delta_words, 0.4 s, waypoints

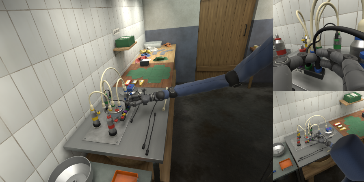R -144 591 953, -99 0 -17, -16 14 98, 1, tips 0 -16 159, 15 3 160, -15 14 160. Base. Camera 701, -5 47 88, 99 12 0

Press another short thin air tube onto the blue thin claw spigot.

R down 2 away 1 close 1t500522486i500484489m500482490 B500500500
